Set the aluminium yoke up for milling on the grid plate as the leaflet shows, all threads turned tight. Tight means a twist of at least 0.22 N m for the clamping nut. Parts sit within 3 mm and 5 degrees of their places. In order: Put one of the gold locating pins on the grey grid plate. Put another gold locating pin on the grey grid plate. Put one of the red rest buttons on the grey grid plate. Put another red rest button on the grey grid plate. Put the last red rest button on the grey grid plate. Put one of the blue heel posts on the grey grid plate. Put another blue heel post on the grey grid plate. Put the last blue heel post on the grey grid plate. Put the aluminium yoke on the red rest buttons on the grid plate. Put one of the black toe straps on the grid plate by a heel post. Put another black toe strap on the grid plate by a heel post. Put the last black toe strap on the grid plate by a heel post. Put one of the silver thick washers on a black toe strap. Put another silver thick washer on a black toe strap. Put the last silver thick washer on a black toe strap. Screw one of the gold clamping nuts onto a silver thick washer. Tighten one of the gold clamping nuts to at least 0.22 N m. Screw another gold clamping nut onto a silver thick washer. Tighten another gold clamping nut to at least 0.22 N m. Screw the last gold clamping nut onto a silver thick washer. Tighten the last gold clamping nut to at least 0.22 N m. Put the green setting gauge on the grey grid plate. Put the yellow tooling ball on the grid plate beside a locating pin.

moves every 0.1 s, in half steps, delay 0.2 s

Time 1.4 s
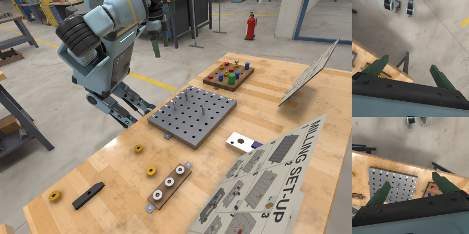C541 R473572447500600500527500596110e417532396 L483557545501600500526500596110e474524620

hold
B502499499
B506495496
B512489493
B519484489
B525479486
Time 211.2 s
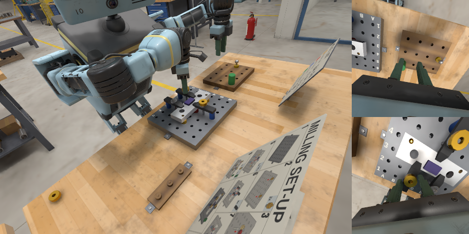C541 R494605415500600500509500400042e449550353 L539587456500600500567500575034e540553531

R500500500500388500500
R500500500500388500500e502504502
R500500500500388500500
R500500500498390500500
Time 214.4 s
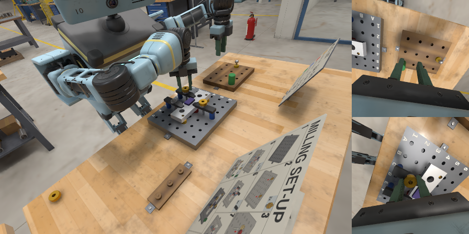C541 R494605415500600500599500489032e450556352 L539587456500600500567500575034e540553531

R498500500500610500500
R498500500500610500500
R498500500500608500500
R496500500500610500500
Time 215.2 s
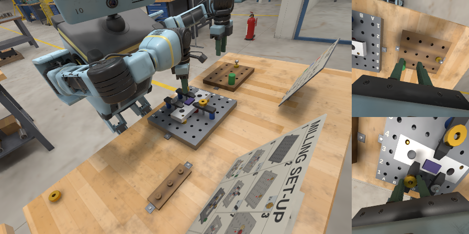C541 R494605415500600500478500402032e449550352 L539587456500600500567500575034e540553531

R496502502502612500500
R498502500500614500500e496476504
R500502498500608500500
R500500498500566500500
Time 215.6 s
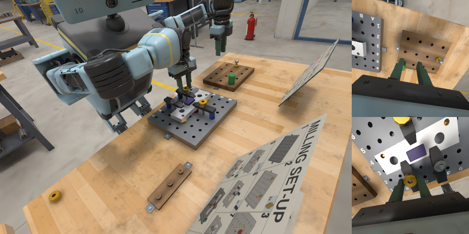C541 R493605415500600500413500450034e449547353 L539587456500600500567500575034e540553531

R498500496500526500500
R498500498
hold
R498500498500502500512
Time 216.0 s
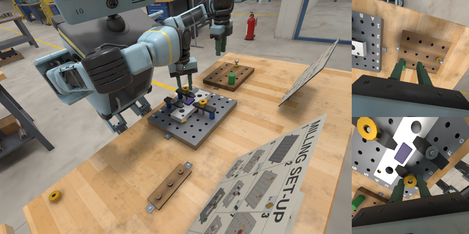C541 R494605415500600500401500488033e448543354 L539587456500600500567500575034e540553531

hold
hold
R500500500500500500500
R500498500
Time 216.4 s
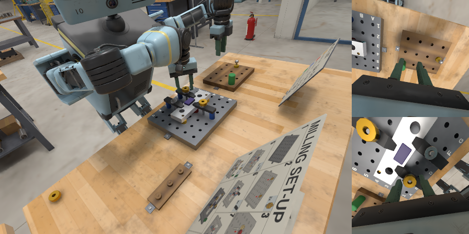C541 R493605415500600500401500489045e448543353 L539587456500600500567500575034e540553531

R500486500
R498470498
R489456481500498500500
R480448461500494500507
R467458436500484500500
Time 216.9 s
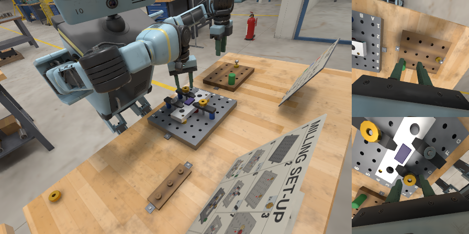C541 R493602415500600500401500489045e448542353 L539587456500600500567500575034e540553531

R459474416500472500500
R453488409500464502500
R453496407500460502500
R453500407498456500500
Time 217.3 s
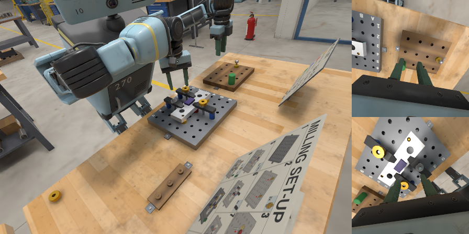C541 R487593402501600500403501476052e437539342 L539587456500600500567500575034e540553531

R453500407498454500500
R453500407500452502500
R453500407500448502500
R453500407498446500500e414520463
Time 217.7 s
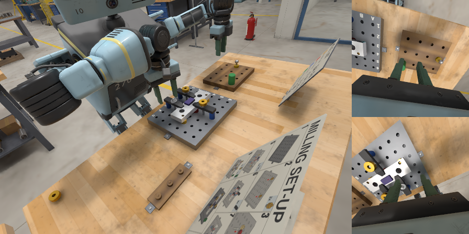C541 R476593381501600500416500446052e420544328 L539587456500600500567500575034e540553531

R451500409498446500500e413516471
R447498411500444500500e407518475
R443498415500442500500e407520481
R436500420498440500500
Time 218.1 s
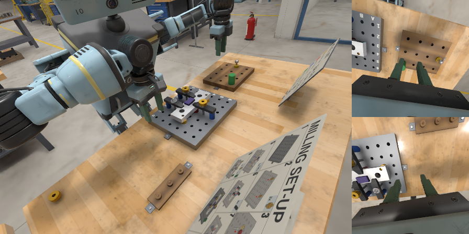C541 R465593360500600500444500417052e401549320 L539587456500600500567500575034e540553531

R428502426498440500500
R422500434498442500500
R415500439498442500500
R411500449500442502500
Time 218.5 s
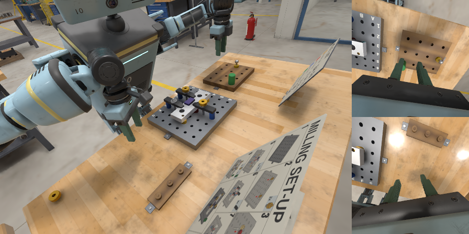C541 R450593342501600500485500401052e380554317 L539587456500600500567500575034e540553531

R408500457500442502500
R406500463498444500500
R402502469498444500500
R399500470500446502500
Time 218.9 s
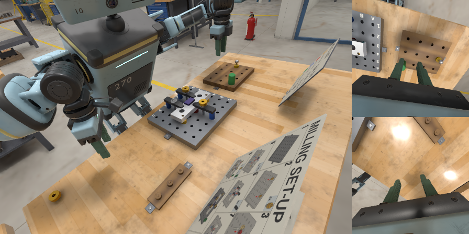C541 R431593331501600500529500404052e357558320 L539587456500600500567500575034e540553531

R399500470500448502500
R401502471498450500500
R399504472498452500500
R403516473500456502500e426518564
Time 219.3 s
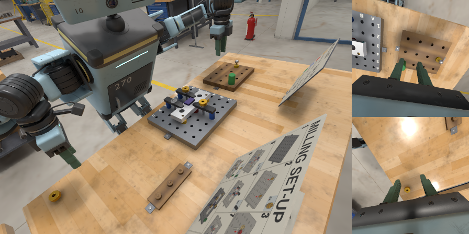C541 R408593324501600500564499423052e335561330 L539587456500600500567500575034e540553531

R411534473500460502500e438520563
R431560478500466500500e451518557
R453580485500472500500
R476584493500482502500
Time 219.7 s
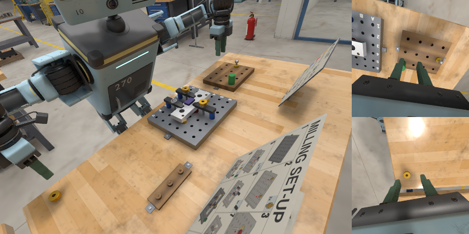C541 R387597318501600500586499449052e318565345 L538587456500600500567500575034e540553531

R492576498
R500556498498500500500
R500532500
R500514500
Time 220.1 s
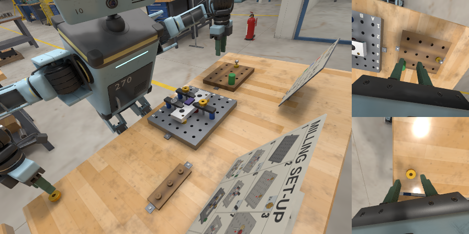C541 R380614316500600500592500462052e313565352 L539587456500600500567500575034e540553531

hold
R502500500
hold
hold
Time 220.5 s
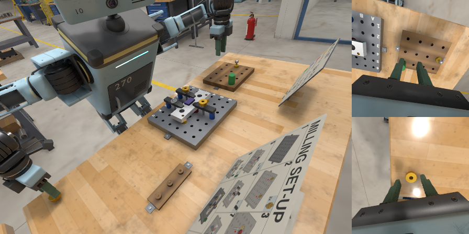C541 R380619316500600499592500461052e312565353 L539587456500600500567500575034e540553531

hold
R500506498
R500514496
R500524496
R500528498e504506496
R500524500
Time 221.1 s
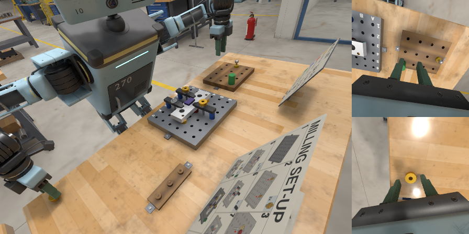C541 R380620315500600500592500461052e313565352 L539587456500600500567500575034e540553531

R500514500500500500469
R500508500
hold
hold
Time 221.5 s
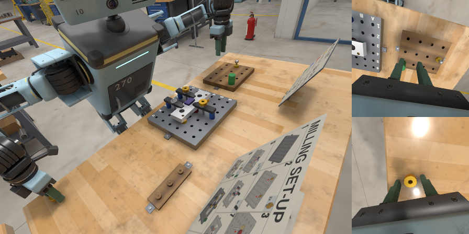C541 R380625315500600500592500461048e313566352 L539587456500600500567500575034e540553531

R500498500
R500484500
R500466500
R500440500
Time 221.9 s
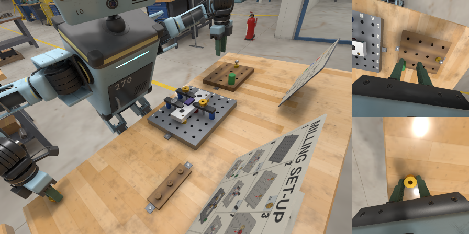C541 R380626315500600500592500461032e313566352 L539587456500600500567500575034e540553531

R500414500500498500500
R512404505500492500500e513504481
R528404508500484500500
R555422513502472500500
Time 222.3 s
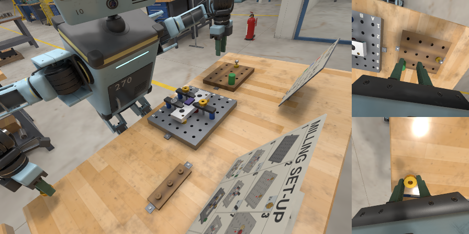C541 R380613315500600499592500462032e313565352 L539587456500600500567500575034e540553531

R579444520502462502500
R593470523500456502500
R601488528500452500500
R603498528500448498500
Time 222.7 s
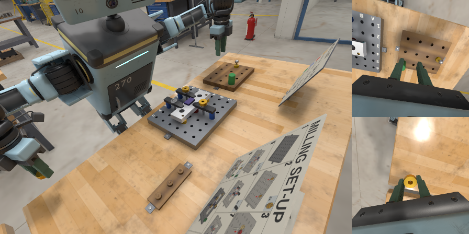C541 R392596318500600500598500481032e322564341 L539587456500600500567500575034e540553531

R603500528500444498500
R601500530500442500500e593482449 Le500502500
R600500532498440500500
R598498537498438498500
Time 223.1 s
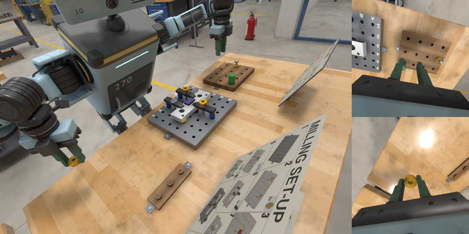C541 R414594324500600500598500521032e341561327 L539587456500600500567500575034e540553531

R596498547500438498500
R589498557500436500500
R583500565500436500500e601488486
R576500572500436500500e599486493
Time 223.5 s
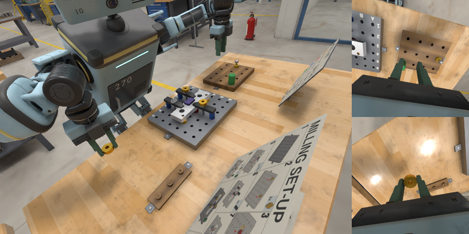C541 R437594332500600500577500563032e363558318 L539587456500600500567500575034e540553531

R568498580500436500500e596490499
R559500587500438500500e594492505
R555500591500438498500e595492513
R549500595500440500500e597494519
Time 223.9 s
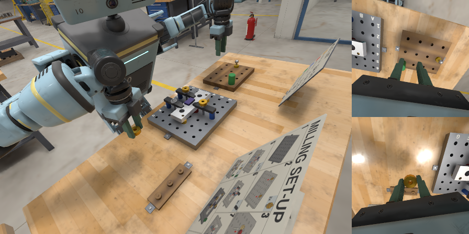C541 R454594348500600500537500593032e386555316 L539587456500600500567500575034e540553531

R547500597500444500500e597496525
R545500595500446500500e596496533
R545500595500448500500e596494541
R545502597500454498500e592496547
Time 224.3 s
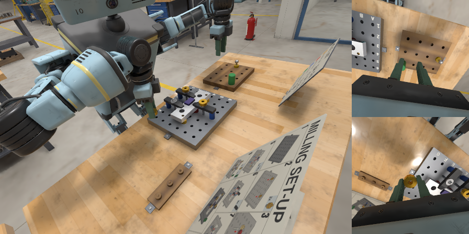C541 R465594369500600500492500600032e408554321 L539587456500600500567500575034e540553531

R543506595500458498500e587498553
R540518582502466500500e573504550
R531528564502478500500
R518530537500488498500
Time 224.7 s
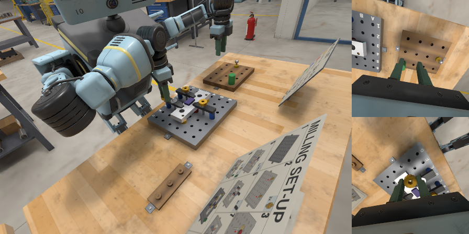C541 R476595391500600500456501590032e429553331 L539587456500600500567500575034e540553531

R507526514
R502514504
hold
hold
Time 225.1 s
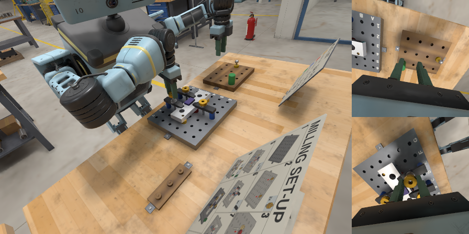C541 R480601400501600500447500585032e437555337 L539587456500600500567500575034e540553531

hold
R500504498502500502500
R500508498504500504500
R500510498
R500510500
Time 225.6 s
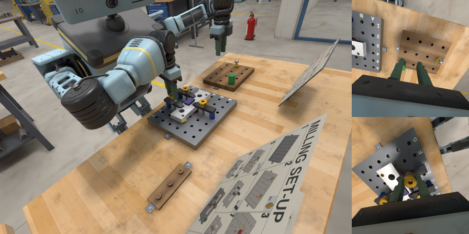C541 R480602400500600500447500585032e437556337 L539587456500600500567500575034e540553531

R500508500
R500506500500508500500
R500504500498548502500
R500502500498590502500
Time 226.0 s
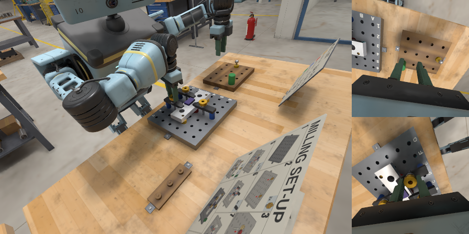C541 R480604400499600502447498585032e437558337 L539587456500600500567500575034e540553531

R500502500498608502500e500484502
R500502500498612502500
R500502500498610502500
R500502500498612502500
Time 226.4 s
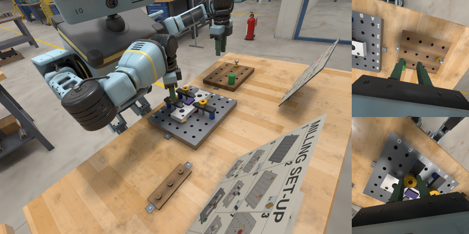C541 R480604400499600501501499600032e437556337 L539587456500600500567500575034e540553531

R500502500498612502500e498480502
R500502500498612504500
R500502500498612504500
R502502498498612504500
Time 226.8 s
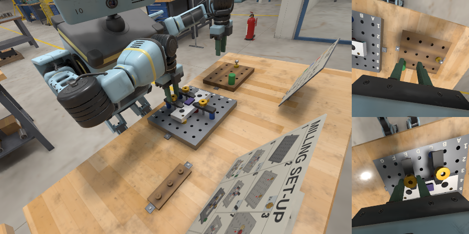C541 R480604400499600502576499565032e436553337 L539587456500600500567500575034e540553531

R502502498498612504500e498480504 Le500502500
R502502498498612504500
R500502498498612504500
R500502498498612504500
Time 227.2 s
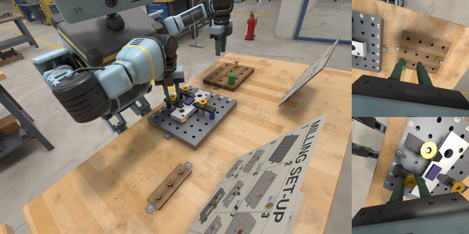C541 R480605400499600502599501486032e436549337 L538587456500600500567500575034e540553531

R500502498498612502500
R500502498498612502500e498476506
R500502498498614504500
R500504498498612504500
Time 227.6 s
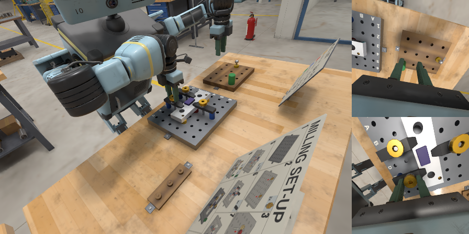C541 R480605400499600501554501416032e435546338 L539587456500600500567500575034e540553531

R500504498498612502500e496474506
R500504498498610502500
R500504498498612502500
R500504498498612504500
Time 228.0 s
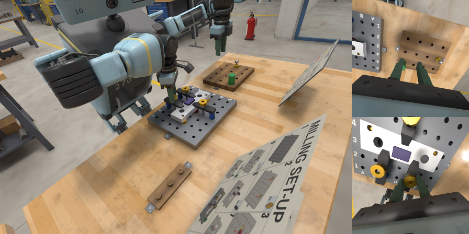C541 R480605400499600502472501404032e434540339 L538587456500600500567500575034e540553531

R500504498498612504500
R500504498498608504500e497468514
R500504498498584504500
R500504498498554504500
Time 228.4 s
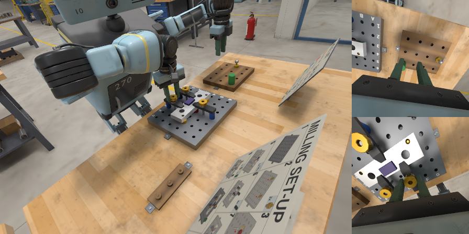C541 R480605400499600502409500458032e433535340 L538587456500600500567500575034e540553531

R500504498498528504500
hold
hold
R500504498498500502510
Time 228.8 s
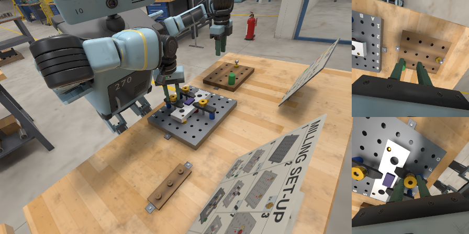C541 R480605400499600502400499503032e433531342 L538587456500600500567500575034e540553531

hold
hold
hold
R498498500500492500500
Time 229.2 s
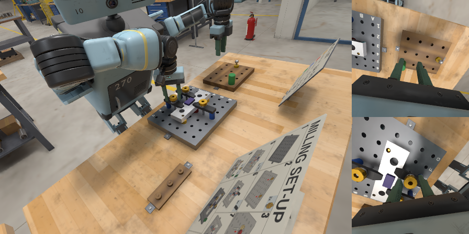C541 R480605400499600501400499504042e433531342 L539587456500600500567500575034e540553531

R500498500500452500500
R500500500502410500500
R500500500502392498500
R500498500502390498500
